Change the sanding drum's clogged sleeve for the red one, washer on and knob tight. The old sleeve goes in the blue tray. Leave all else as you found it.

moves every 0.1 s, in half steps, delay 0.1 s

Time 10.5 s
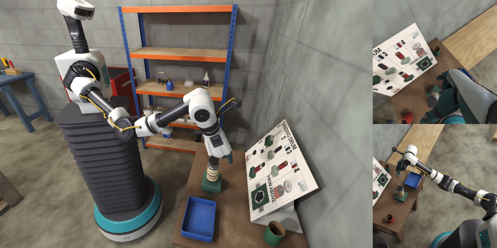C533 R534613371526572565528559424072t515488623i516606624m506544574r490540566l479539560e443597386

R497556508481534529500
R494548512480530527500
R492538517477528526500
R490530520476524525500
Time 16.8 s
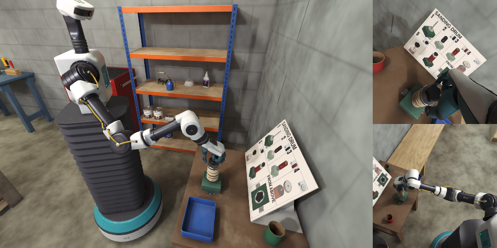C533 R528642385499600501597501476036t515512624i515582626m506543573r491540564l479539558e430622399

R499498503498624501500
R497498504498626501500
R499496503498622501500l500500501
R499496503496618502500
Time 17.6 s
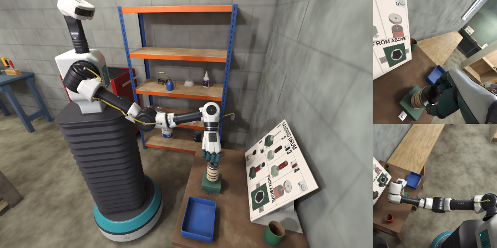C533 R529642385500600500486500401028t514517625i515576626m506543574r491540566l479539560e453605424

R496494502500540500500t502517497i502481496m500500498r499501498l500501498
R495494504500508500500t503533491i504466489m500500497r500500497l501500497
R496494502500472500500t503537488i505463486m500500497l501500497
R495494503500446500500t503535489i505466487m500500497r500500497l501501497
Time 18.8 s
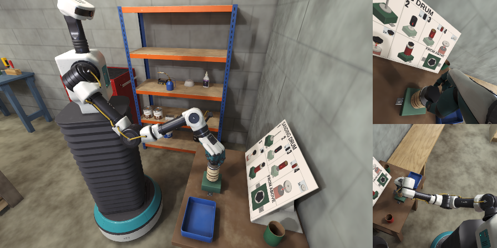C533 R529642385499600499590500457023t517521624i515574625m507544564r491541557l479540552e432623404

R495496503502380499500t498513497i502482496
R495496503503382501500t498517496i502476494m500501499r499501499l500501499
R496496500503388501500r500502499
R496496500503394501500t499514497i502480495r500501499
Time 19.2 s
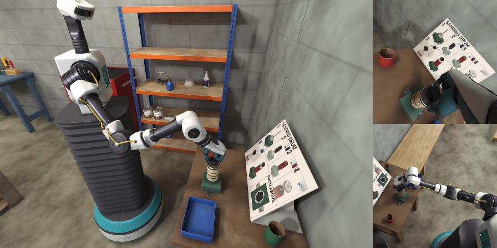C533 R529642386499600499594501534023t515521624i514574625m507545563r490542556l478542551e431616390

R496496500503402501500t500505499i502493499r500500501
R495496498503410501500t500499500i501501500r500499501l500500501
R496496500503434501500t500497500i501503500
R495496503503466501500t500495500i501504500
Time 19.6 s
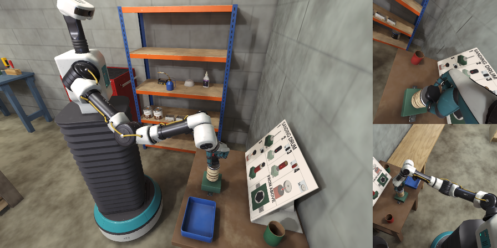C533 R529642385500600500562500578025t516521624i515577625m507545563r490542557l478542551e440606390

R495496503500490500500t499491500i500507500m500499505r500500502l501498502
Rt500493500i500505500m500498507r500497503l500499503
Rt500496500i500502500m500498508r500499506l501498505
R499496503500508500500m500500506r500500504
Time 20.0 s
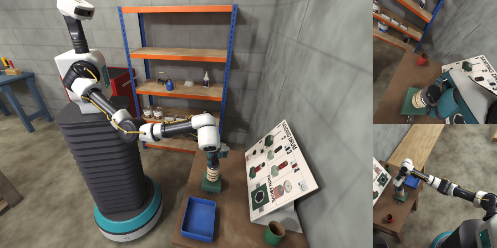C533 R528642385500600500555500583035t515512624i515583625m507543569r490539560l478540555e444602392

R499496503500536500500i500499500m500501504r500500503l500500503
R496496502500564500500m500501503r500500502l500500502
R494496501500584500500r500500502l500500502
R495496504500594500500r500500502
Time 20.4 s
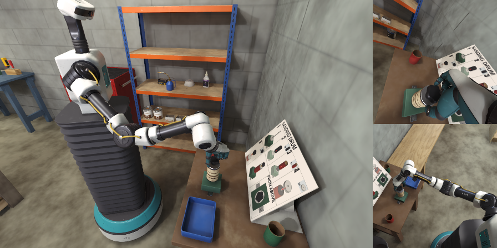C533 R528642385499600500576501565036t516512624i515582625m507544574r490540564l478540558e438608389

R497496504500600500500r500500502
R500496504500606500500
R500496504499612498500
R500498504498618501500
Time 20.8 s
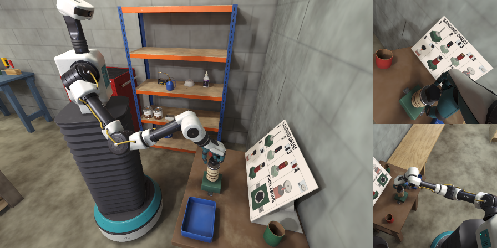C533 R528642385499600501600501502036t516512624i515582625m507544574r490540566l478539559e430618392

R499498503498624501500
R499496503498624501500
R497498504498624501500
R497498504498620501500
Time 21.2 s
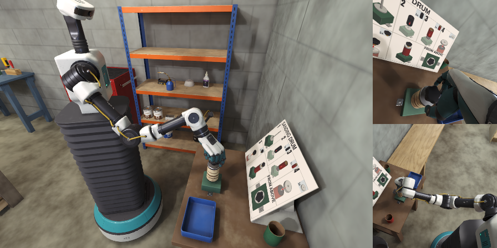C533 R528642385500600501561501421036t516512624i515582625m507544574r490540566l478539559e438622414

R497496504497616504500
R497496504497606504500t500511500i500489500
R497494504499586503500i500490499m500500499r500500499
R496496502498572501500t500504500i500497500m499500500r500501500
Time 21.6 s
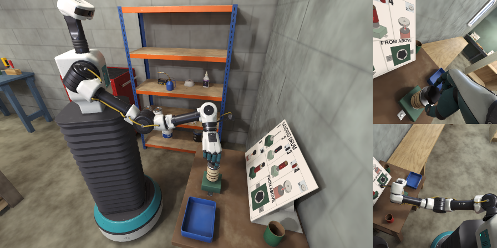C533 R529642385500600500495500400026t515518624i515575625m507544574r490540566l478539559e451608424

R496494502498560501500t500504499i500494499
R496492502t502520496i502479495m500500498r500501498l501500499
R497490504500502500500t503534490i504465488m500500497r500500497l501500497
R497490504502466499500t504538487i505462485
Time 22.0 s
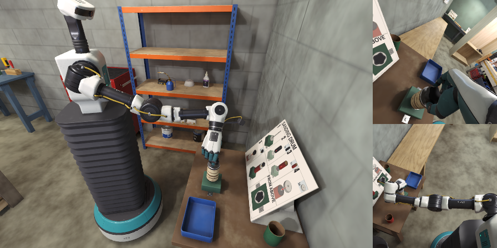C533 R529642385499600500469500405024t515519624i515573625m506543573r490541565l479539559e457598426

R497490504500442500500i507463486m500500497r500500497
R497490504500428500500t502532490i506467489m500500497r500500497l500500498
R497492504500412500500t501527492i504471491m500500497l500500498
R496492502502394499500t500522494i503475493m500500497r500500497l500501498
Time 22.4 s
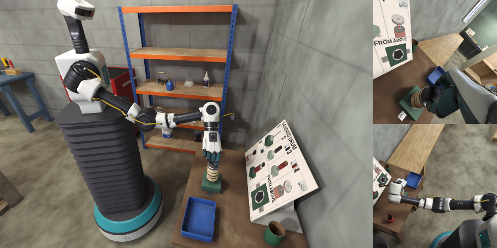C533 R529642385499600500516500401022t515521624i518573626m506544568r490540561l479540555e447613422

R499492503502380499500t501519496i500479495m500500497l500501498
R496492502500376500500t500515497i500482496m500500497r500501497l500501498
R496494502499374498500t500513498i501484497m500500497l500501498
R496494502502378499500t499511498i501486497l500501498
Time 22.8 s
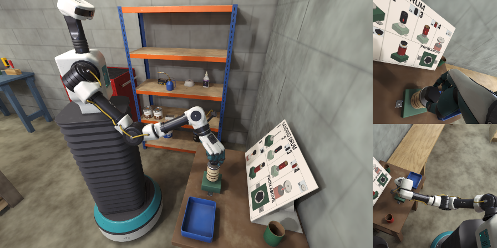C533 R529642385499600499583500445023t516520624i515574626m506544565r490541558l479541552e434623408

R496494502503378501500t498510498i501487497m500501498r499501498
R496494502503380501500i501486497
R496494502504386498500t498511498i502484497r499501499
R496494502504390498500t499514497i503482496r500501499
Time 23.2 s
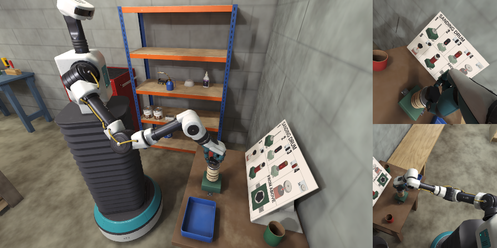C533 R529642386499600499597501522024t516520624i514574625m506545563r490542556l478542551e431617391

R496494500503398501500t499510498i502488498r500501500
R496494500503406501500t500502500i500497500r500499500
R496494500503418501500t500498500i499502500r500499500
R496494500503470501500t500496500i499504500
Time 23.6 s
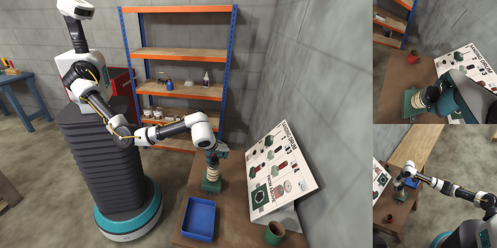C533 R529642386500600499570501572025t516520625i515575626m506545563r490542556l478542551e438609390

R496496502501532502500t499493500i500506500m500500501r500500501l500500501
R494498501500574500500t499492500i500506500m500499505r500499502l500499504
R495496503500592500500t499495500m500498507r500499506l500499503
R495496504500598500500m500499507r500499504l501498505
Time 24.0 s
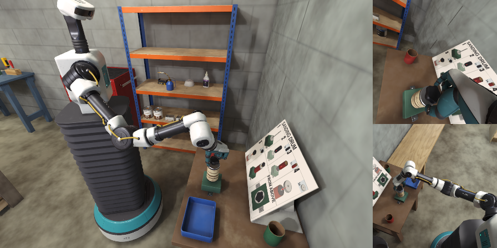C533 R528641385499600500587501549036t515511625i514582626m506543567r490541559l478541554e434613388

R498496505500606500500m500500506r500500503l500500503
R500498504500612500500i501500500m500501504r500500502l500500503
R500498504500620500500r500500502l500500502
R499498503498624501500t500501500m500500502r500500502
